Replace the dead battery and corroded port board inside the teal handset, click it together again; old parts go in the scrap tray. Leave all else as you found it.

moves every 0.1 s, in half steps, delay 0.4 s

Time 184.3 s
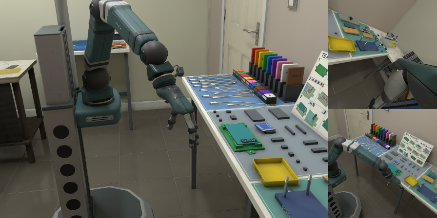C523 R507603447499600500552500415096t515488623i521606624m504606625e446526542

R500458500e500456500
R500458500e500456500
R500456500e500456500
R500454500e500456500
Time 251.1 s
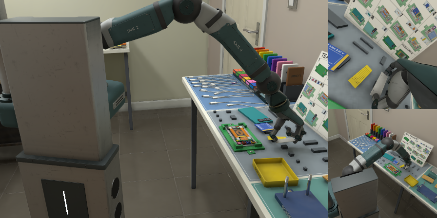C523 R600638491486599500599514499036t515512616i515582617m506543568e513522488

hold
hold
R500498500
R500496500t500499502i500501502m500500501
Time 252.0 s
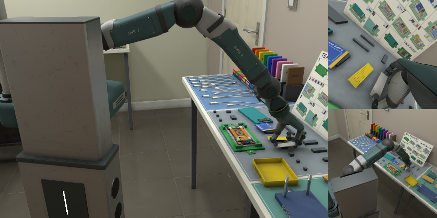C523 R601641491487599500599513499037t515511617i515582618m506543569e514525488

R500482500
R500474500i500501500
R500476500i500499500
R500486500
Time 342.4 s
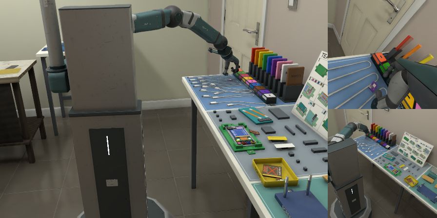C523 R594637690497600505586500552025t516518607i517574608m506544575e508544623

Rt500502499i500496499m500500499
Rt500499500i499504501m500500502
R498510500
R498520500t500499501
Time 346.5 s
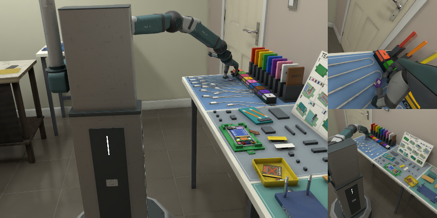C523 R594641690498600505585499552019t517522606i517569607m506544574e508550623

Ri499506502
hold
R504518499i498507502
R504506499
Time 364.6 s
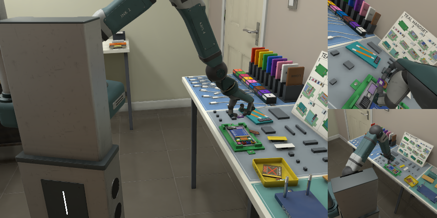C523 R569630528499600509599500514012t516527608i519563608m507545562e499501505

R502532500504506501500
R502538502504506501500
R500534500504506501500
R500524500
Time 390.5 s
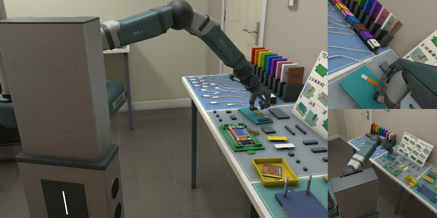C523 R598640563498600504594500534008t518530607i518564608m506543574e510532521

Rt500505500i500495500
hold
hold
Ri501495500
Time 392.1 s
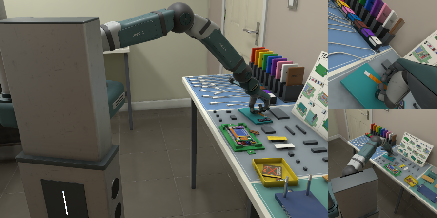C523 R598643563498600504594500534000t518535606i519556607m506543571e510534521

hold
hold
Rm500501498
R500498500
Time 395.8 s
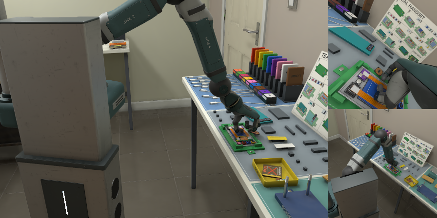C523 R572641516500600508600500505007t517531607i518561608m507544567e506509500

hold
hold
hold
R494500501498500502500
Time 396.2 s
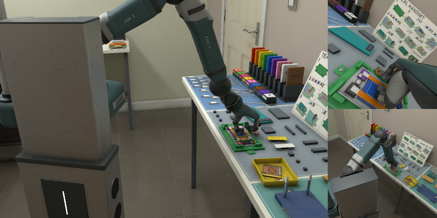C523 R572640516500600508600500505006t517532607i518562608m507543573e506509500

R488498500497498505500
R484498501497496507500
R482500501495494509500
R486508500
R490516500499498504500
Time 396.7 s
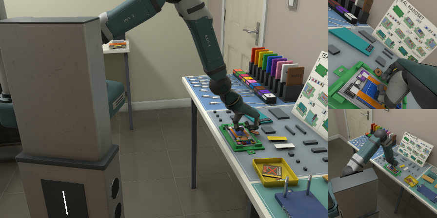C523 R572639516499600508600501505006t517532607i518562608m507544574e505508500

R496520501
R496520501
R496510501
R494500499498498502500
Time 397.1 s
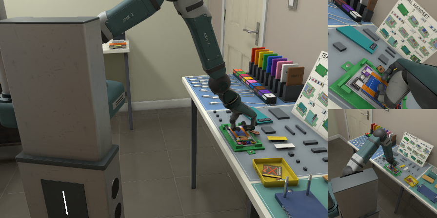C523 R568640516494600505600505508006t517532607i518562608m507544574e504507500

R496488499
R498478500i500500502
R500474500i500500501
R498482500i500499500
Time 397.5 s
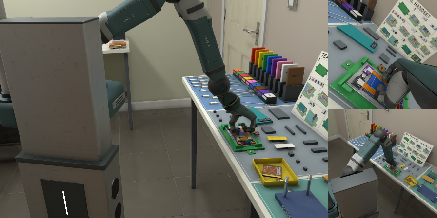C523 R568641516494600506600505508006t517532607i518561606m507544574e505508500

R500490500i500500499
hold
hold
hold
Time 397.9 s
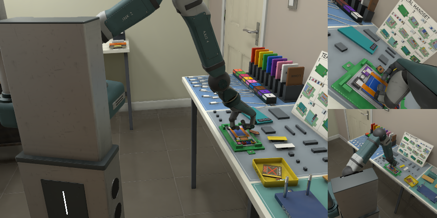C523 R567638516493600505599506509006t517532607i518562609m507544574e503505500

R500490500
R502480500502500498500
R510480498503500491500
R520486497501500484500
R526492496502500479500
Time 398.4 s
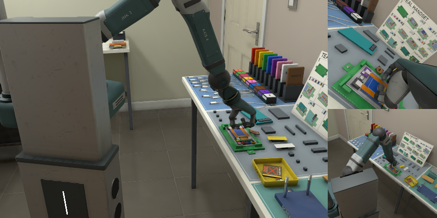C523 R567636516493600505599506509006t517532607i518562608m507544574e502504500

R526496496502500477500
R526498496502500477500
R522498496502500479500
R516498497502500486500
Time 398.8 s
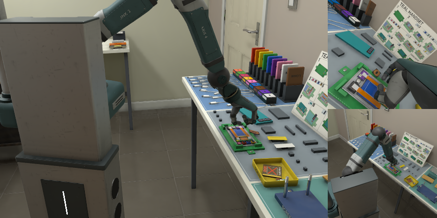C523 R570633516499600506600500509006t517532607i518562608m507544574e501503500

R510498498500500490500
R506498499
R502500500
hold
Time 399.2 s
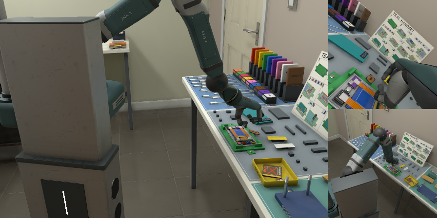C523 R576632515515599507598485509006t517532607i518562608m507544574e503505499

hold
Rt504502501i499503502m500500501
Rt524513502i498521509m499502517
Rt541530495i501553507m497527545
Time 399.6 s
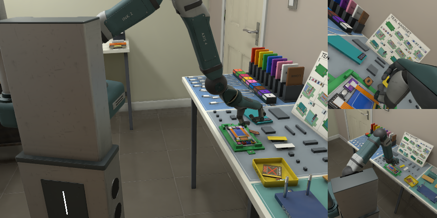C523 R577632515519598507598480509006t517532607i518562608m507544574e504506499

Rt543546482i506568493m496578545
Rt524554470i507558481m499600516
Rt500547469i509531481m501585483
Rt489530479i506511491
Rt490513491i502499502m501512490
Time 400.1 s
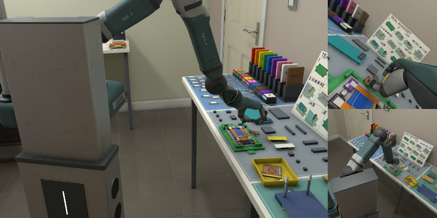C523 R577632515519598507598481509011t549549608i516597619m505553607e504506499

Rt496495504i494477519m499483512
Rt494479513i491445529m499428519
Rt485464513i492420522m501399487
Rt472455504i497429507m503416457
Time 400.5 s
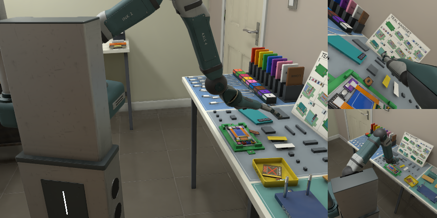C523 R577632515519598507598481509030t560602575i526642599m504651604e504506499

Rt472461495i500456498m503460453
Rt478474493
Rt490489496i501494498m500499492
Rt495497498i501496499
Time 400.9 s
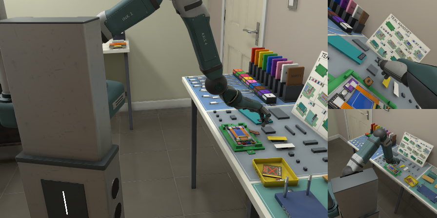C523 R577632515519598507598481509000t548579588i516578629m504564613e504506499

R500506500t498498499
R500516500t499499499
R500524500t499499499
R500528500t499500499
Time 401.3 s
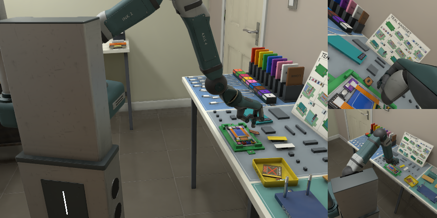C523 R577632515519598507598481509000t523545582i517549625m506544575e504506499

R500524500
R500520500
R501512504
R499506508
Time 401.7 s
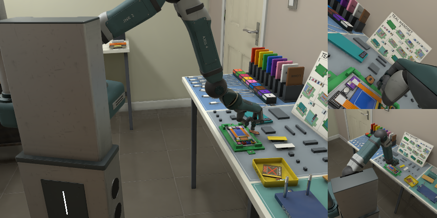C523 R577635515519598507598481509000t522544581i517548625m506544575e505508499

R500500512500498500500
R500500512
R500500512500498500500
R502500512500498500500
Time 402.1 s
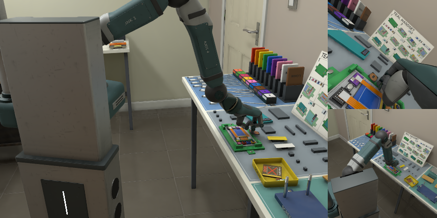C523 R577639515519598508598481509000t521544581i517548625m506544575e507511500

R502500514500498500500
R504500513500498500500
R504498513500498500500
R506498511
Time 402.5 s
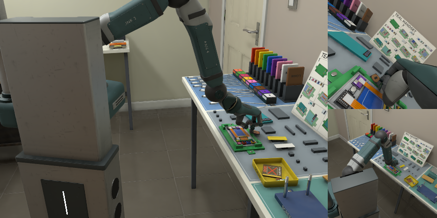C523 R577639518519598508598481510000t521544581i517548625m506544575e507512501

R506500511500498500500
R506500511
R505496505
R501488496
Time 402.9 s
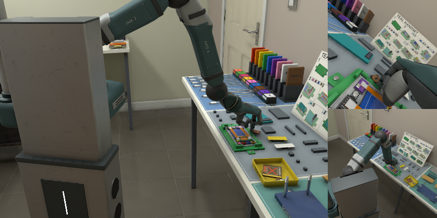C523 R578639520518598508597481512000t521544581i517548625m506544575e507512502

R502482486500502500500
R506478475500506500500
R509482470500506500500
R508486474500506500500
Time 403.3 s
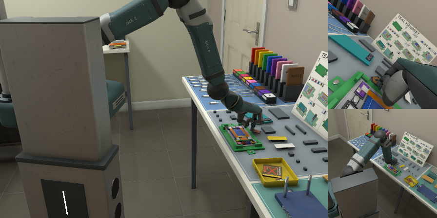C523 R579638522518598508597481513000t521544581i517548625m506544575e507512503

R505492483
R503496491
hold
hold
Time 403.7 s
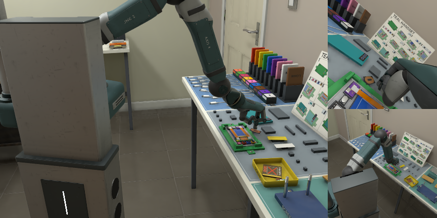C523 R581635517519598508598481510000t521544581i517548625m506544575e506509500

R501510506
R500522512500498500500
R500528514
R500526512500498500500
R499520508
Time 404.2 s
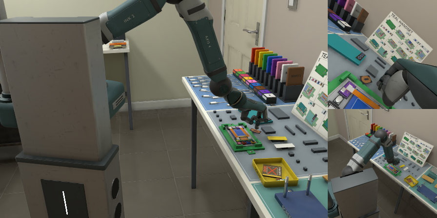C523 R581634515519598508598481508000t521544581i517548625m506544575e506509499

R499516504
R499510506500498500500
R499504508
R502500510
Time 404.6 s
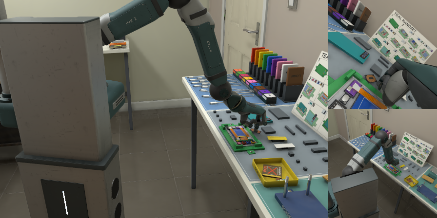C523 R581639518518598508598481510000t521544581i517548625m506544575e508513501

R504500510500498498500
R504500510
R502500510500498500500
R502500510
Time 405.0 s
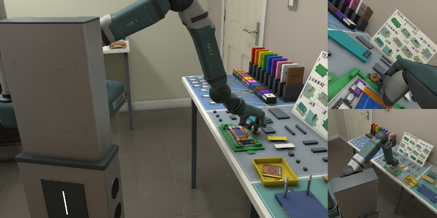C523 R581641519518598508598481511000t521544581i517548625m506544575e509515502

R503498508
R500490502
R497482496
R497478494
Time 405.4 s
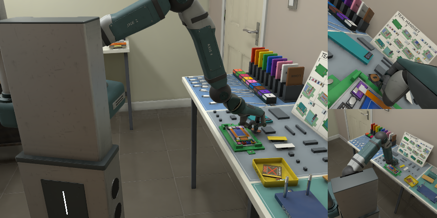C523 R582641521519598508597480512000t521544581i517548625m506544575e509515503

R499478494
R499486496
hold
hold
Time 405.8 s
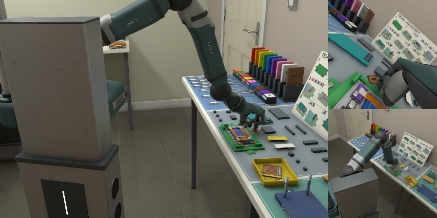C523 R582639521519598509597480512000t521544581i517548625m506544575e508514503

hold
R498502513500498500500
R496504525500496500500
R495504539500492500500
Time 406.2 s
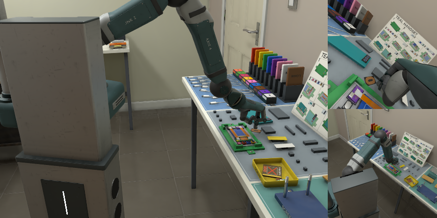C523 R582636521519598508597480512000t521544581i517548625m506544575e507511502

R494506546500492500500
R493512540500492500500
R495516527
R497518517
R499516506
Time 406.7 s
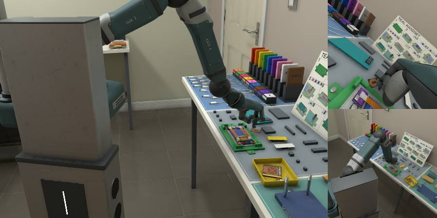C523 R581637525518598509597481515000t521544581i517548625m506544575e507512504

R504510499
R509504494
R511502496
R514502500
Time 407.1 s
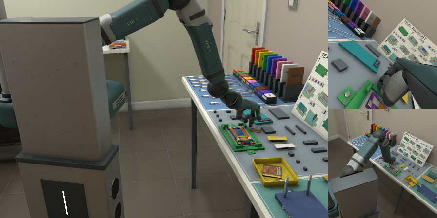C523 R580640531518598510596481519000t521544581i517548625m506544575e507514508

R514502500
R516502497500502500500i499501500
R516502497
R515502495
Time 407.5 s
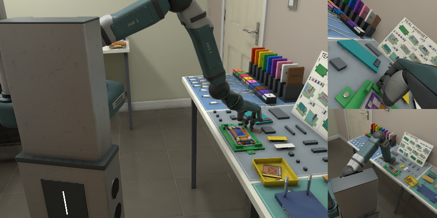C523 R581641531518598510596480518000t521544581i518547624m506544575e508516507

R513502494500502500500i499500500
R512502490i500501500
R508502488500502500500
R506502487500502500500i500501500
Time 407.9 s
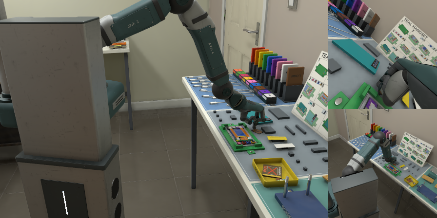C523 R585641531518598509597480518000t521544580i518546624m506544575e509517507

R504502485500502500500i499503501
R504502485500504500500
R504502485
R504502485i499502501
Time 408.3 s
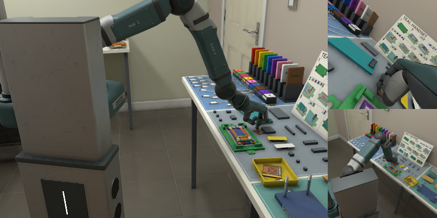C523 R587641529518598509597480516000t521544580i518546623m506544575e509518506

R502502489500502500500
hold
hold
Ri500499500
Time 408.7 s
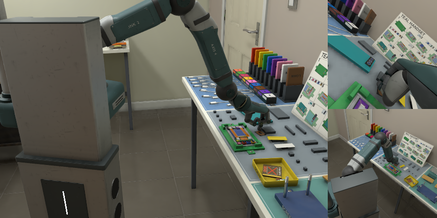C523 R588641526518598509597480514000t521544580i517547624m506544575e510518505

R498502500
R494502501
R492502501i500501499
R495502497
R500502490i500500499
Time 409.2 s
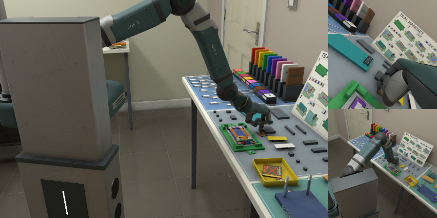C523 R588641525519598509597480513000t521544580i517548625m506544575e510518504

R504502485500502500500
R505502485500504500500i500498500
R505502485i500497499
R505502483i499501501
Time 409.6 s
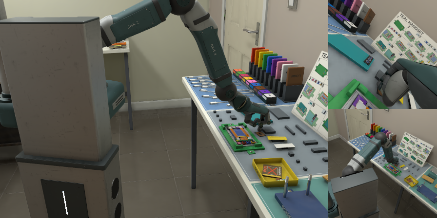C523 R587641524519598509597480513000t521544580i517548624m506544575e510517504

R503502483500502500500i500499500
R504500485500504500500i500499500
R503494491i501496498
R501484496i501495498
